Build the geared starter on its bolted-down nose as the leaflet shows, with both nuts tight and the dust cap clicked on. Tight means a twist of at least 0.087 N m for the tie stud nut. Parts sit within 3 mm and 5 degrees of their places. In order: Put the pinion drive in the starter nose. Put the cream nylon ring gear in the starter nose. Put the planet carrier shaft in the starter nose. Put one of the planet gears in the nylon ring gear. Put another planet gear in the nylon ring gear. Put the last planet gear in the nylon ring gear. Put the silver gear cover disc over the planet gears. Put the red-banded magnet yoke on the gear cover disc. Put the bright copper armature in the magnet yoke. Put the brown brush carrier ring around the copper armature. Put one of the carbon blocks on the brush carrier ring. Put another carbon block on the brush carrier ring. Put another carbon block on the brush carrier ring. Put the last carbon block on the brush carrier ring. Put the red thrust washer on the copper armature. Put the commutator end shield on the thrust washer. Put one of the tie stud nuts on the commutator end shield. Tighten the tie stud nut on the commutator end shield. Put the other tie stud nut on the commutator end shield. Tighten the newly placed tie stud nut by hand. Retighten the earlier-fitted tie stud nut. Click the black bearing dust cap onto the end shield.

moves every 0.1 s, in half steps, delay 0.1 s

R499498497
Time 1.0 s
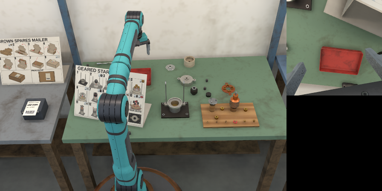C543 R473775622500600500406500467110

R492490487500502500500
R479478469500504500500
R462470440500508500500
R442468415502510501500
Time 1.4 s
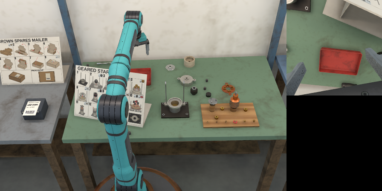C543 R470772619500600500405500469110

R429472395502512501500
R424476386500514500500
R423480386500516500500
R423484386500516500500
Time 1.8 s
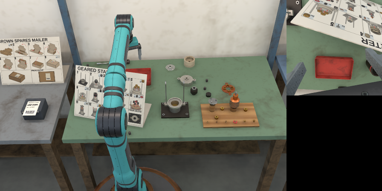C543 R460769603500600500403500475110

R421486384500516502500
R421488382500516502500
R423488385500514502500
R424490386500514502500
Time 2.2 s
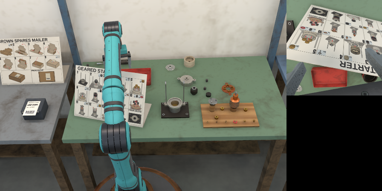C543 R445766582500600501401501485110

R434492399500512502500
R446492416498512502500
R462494441
hold
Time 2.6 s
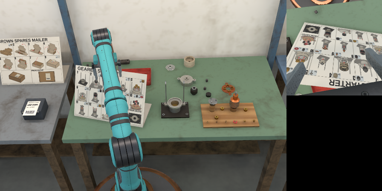C543 R436765569500600501400500491110

hold
hold
R500498498500500500500
hold
R500498498
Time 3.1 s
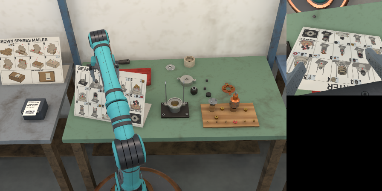C543 R434765566500600500400500492110

R506498502500500500460
R531496514500500500460
R560494527500500500460
R589494539500500500472
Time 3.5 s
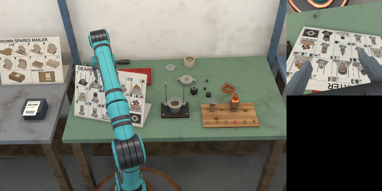C543 R436765567500600500400500492073

R607494546500498500500
R620496551
R628498554
R634500557500498498500
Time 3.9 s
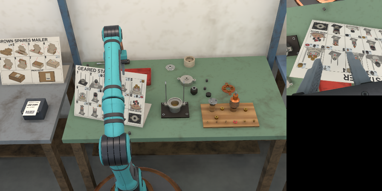C543 R451764574499600500400499492045

R636502558
R635506558500496498500
R635508558
R635512557
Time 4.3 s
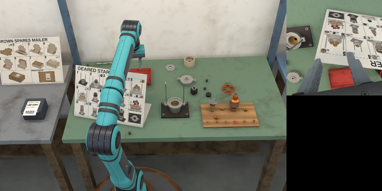C543 R476765585499600500400499490045

R635514558500498496500
R635518556
R635522556500496496500
R633526555
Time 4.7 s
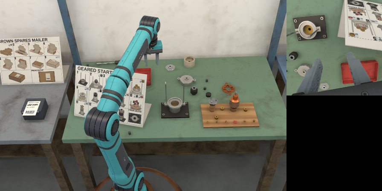C543 R495767594499600500401499489045

R631532555
R629538554500498498500
R626544554
R624552554500498498500
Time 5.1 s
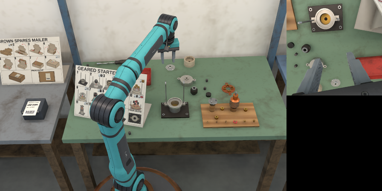C543 R516772603500600500401500488045

R621562551
R613572549502498498500
R605582546502498498500
R593594541
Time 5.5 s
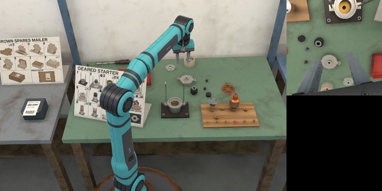C543 R536782612500600500401499487045

R582608535500498500500
R565618527500498500500
R548624521
R529610510
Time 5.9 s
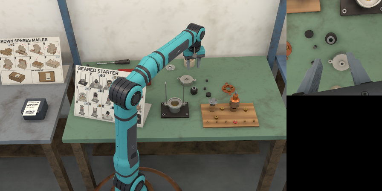C543 R552802619499600500401499486045

R516590504
R506556501
R500528498
hold
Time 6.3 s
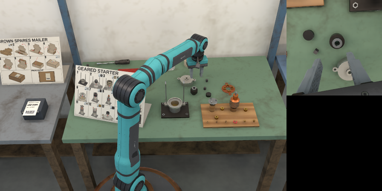C543 R555816620499600500401499485045

hold
hold
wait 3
R499494496
hold
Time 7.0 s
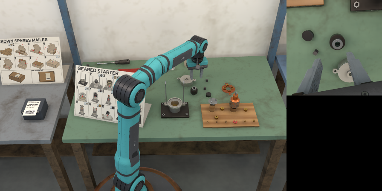C543 R555817620500600500401500485045

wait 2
R498498498
hold
R498500498
R491514495
R483536489
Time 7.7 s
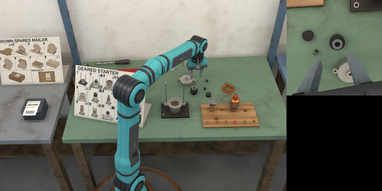C543 R554817620500600500401500485045

R483566489
R489590492
R494594497
R496582497
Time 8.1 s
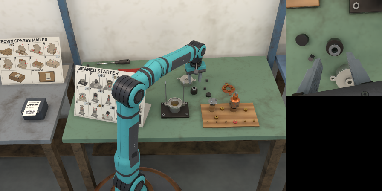C543 R552828619500600500401500485045

R498554498
hold
hold
hold
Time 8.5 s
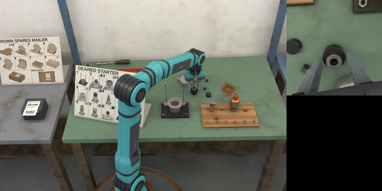C543 R552837619499600500401499485045

hold
R498498498500500498460
R498498498500500498460
R498496498500500500463
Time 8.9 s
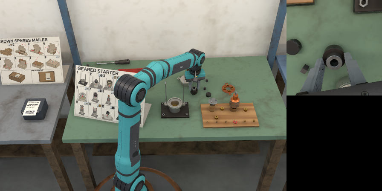C543 R552838619500600500401500485027

hold
hold
hold
R498482498
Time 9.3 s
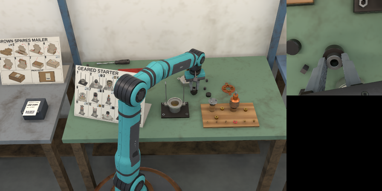C543 R552838619500600500401500485027

R498454498
R499420496500498498500
R495386493
R490368486500494500500
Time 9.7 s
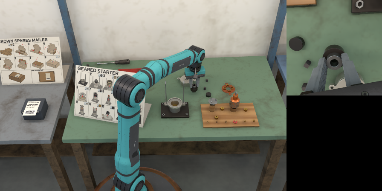C543 R552828619500600500401500485027

R481360479500490500500
R473362469500484500500
R463368459500480500500
R455372450500476500500
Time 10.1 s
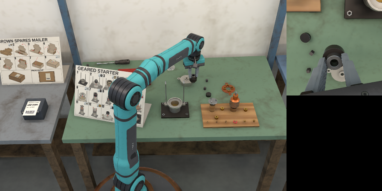C543 R549808616500600500402500479027

R448380441500470500500
R441386434500466500500
R433396426500462500500
R428408419500460500500
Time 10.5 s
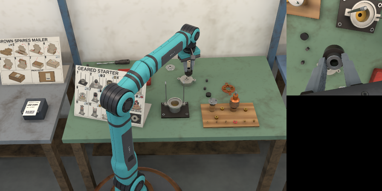C543 R541789606500600500407501462027

R420424413500456500500
R421450413499456502500
R427484419499458502500
R442526436499468502500
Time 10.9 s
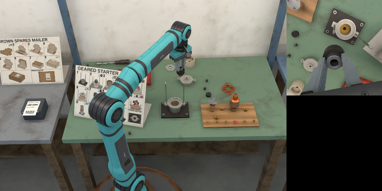C543 R528777593501600500419501441027

R460570457500478500500
R480602475500488500500
R491620486
R497618494
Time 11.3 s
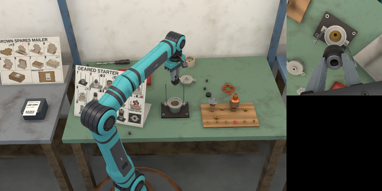C543 R522792586500600500427500431027

R498600496
R497572497
R498538496
hold
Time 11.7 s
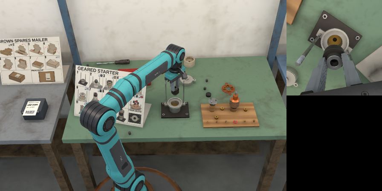C543 R522806586500600500428500431027

hold
R499498499
hold
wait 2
R500488497
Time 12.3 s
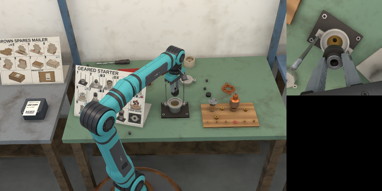C543 R522807586500600500428500431027

R498482496
R497496497
R496518496
R497548497
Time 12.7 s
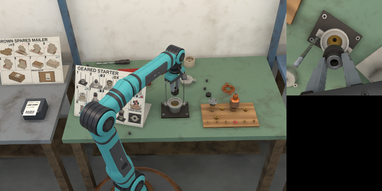C543 R521806585500600500428500431027

R499566499
R499568499
R500556497
R498534496
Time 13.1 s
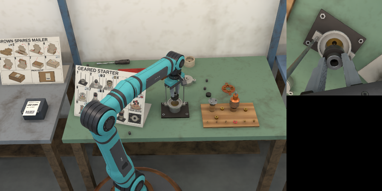C543 R521817585500600500428500431027

hold
hold
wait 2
R499498499
R500502497
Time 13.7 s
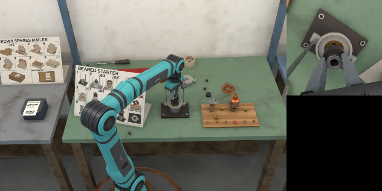C543 R521820585500600500428500431027

R500506497500502500500
R500508497
R499510499
R499510499
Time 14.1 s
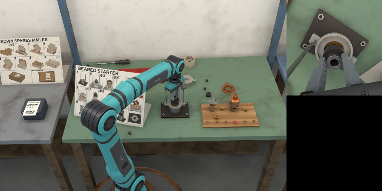C543 R521822585500600500427500432027

R499510499
R500510497
R500512497
R500512497
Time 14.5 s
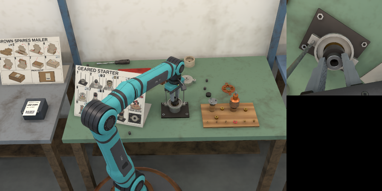C543 R521824585500600500427500432027

R499512499
R499510499
R499510499
R500510497
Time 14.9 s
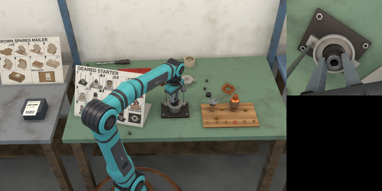C543 R521827585500600500427500432027

R500512497
R500512497
R499510499
R499506499
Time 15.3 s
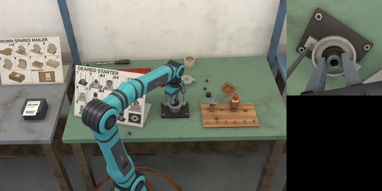C543 R521830585500600500427500432027

hold
R500498497
hold
hold
R499498499500500500540
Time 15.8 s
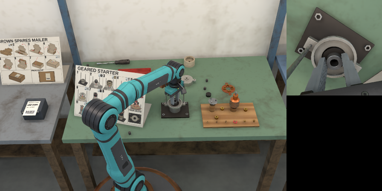C543 R521830585500600500427500432027

R499498499500500500540
R499498499500500500540
R500498497500500500530
hold
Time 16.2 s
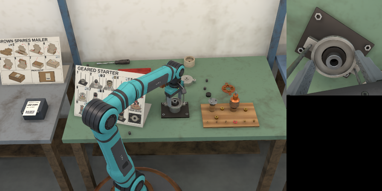C543 R521830585500600500427500432084

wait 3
R499490499
R499464499
R499434499
R500402497
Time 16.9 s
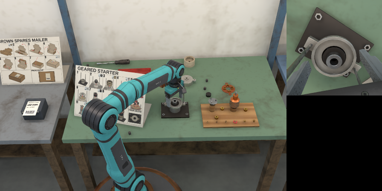C543 R521829585500600500427500432090

R500382497
R500370497
R500366497
R499368499
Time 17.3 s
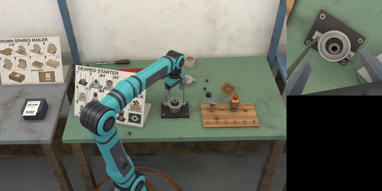C543 R521811585500600500427500432090

R499376499
R499396499
R500420497
R500452497
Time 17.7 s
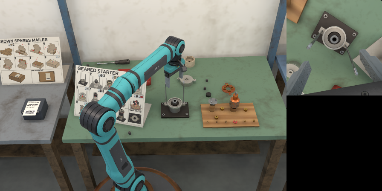C543 R521791585500600500427500432090

hold
hold
hold
hold
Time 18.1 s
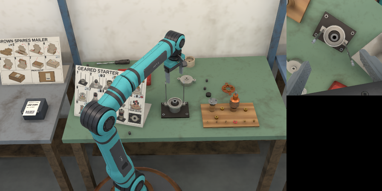C543 R521785585500600500427500432090

B495502500
B485505500
B478508500
B481507500
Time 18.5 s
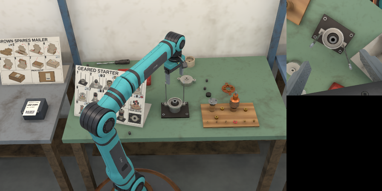C543 R521785581500600500427500432090

hold
hold
hold
hold
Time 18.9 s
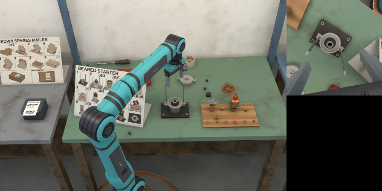C543 R521785578500600500427500432090

hold
R507500525500494500500
R516504559500490500500
R527508594500484500500
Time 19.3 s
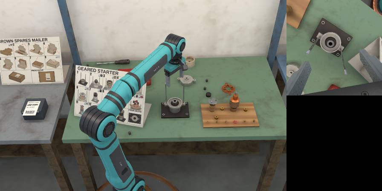C543 R521785579500600500428500431090

R532510616500480500500
R534510626501478501500
R535512630501476501500
R535512633503476500500
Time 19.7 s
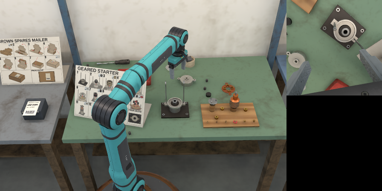C543 R528787601500600500438499422090

R537514632502476499500
R534514632502476499500
R535516631500476500500
R534516630500476500500
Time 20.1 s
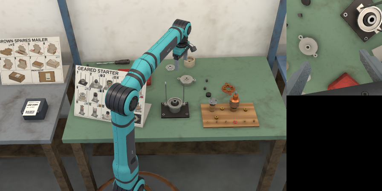C543 R533790621500600500447500415090

R534518631502476499500
R534520629502476499500
R534522630502478499500
R534524632502478499500
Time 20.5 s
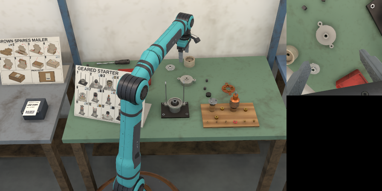C543 R540793646500600500461500408090

R535526630502478499500
R534528628500476500500
R534530628500476500500
R534536628502476499500
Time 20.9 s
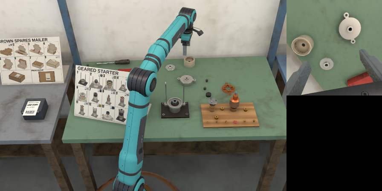C543 R546798668500600499474499404090

R532544624502478499500
R531554612502480500500
R525566595500484500500
R517584564502488500500
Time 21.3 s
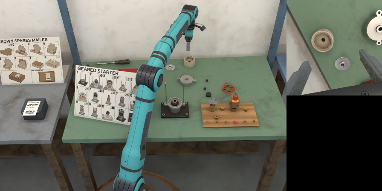C543 R551807687500600499485499401090

R507596533
R501592510
R500576500
R500550498500500500500
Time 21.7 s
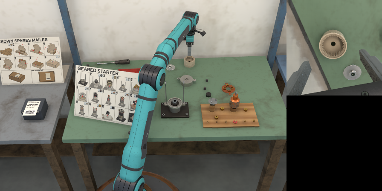C543 R552823692500600500488500401090

hold
hold
hold
hold
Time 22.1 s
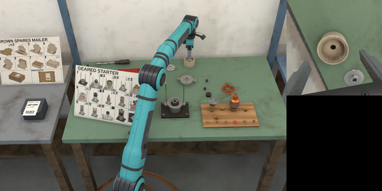C543 R552826692500600500488500401090

R500494500
R502498502
R502530500
R500566500
R500584498
R498578498
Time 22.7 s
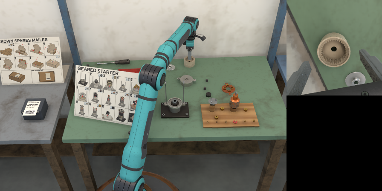C543 R553830692500600500488500401090

R500550496
R498524496
hold
hold
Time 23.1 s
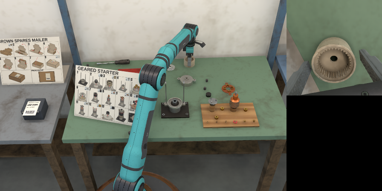C543 R553841692500600500488500401090

R500498498
hold
R500498498500500500460
R500496498500500500460
R498496498500500500460
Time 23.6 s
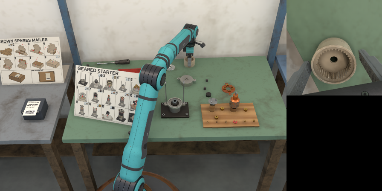C543 R553841692500600500488500401071

R498496498500500500490
R498496498502500500490
R500496498502500500490
R500480498
